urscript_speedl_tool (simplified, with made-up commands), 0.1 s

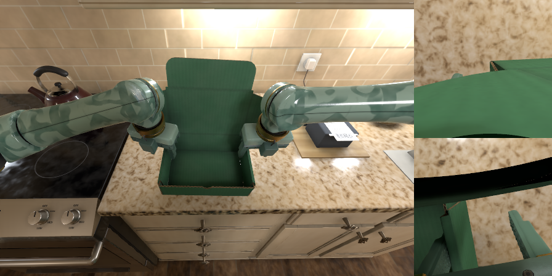R 136 395 326, -7 96 26, 100 5 8, 63. L -127 397 329, 1 98 19, 97 4 -25, 51. Base. Head 0 46. Camera 511, 0 72 70, 100 0 0

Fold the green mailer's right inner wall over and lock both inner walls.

right: speedl(in_tool([0.000, 0.003, 0.001, 0.00, 0.00, 0.00]), a=5)
right: rq_move(127)
left: speedl(in_tool([0.003, 0.004, 0.000, 0.00, 0.00, 0.00]), a=5)
left: rq_move(149)
set_base([0.000, 0.000, 0.00])
set_head([0.00, 0.00])
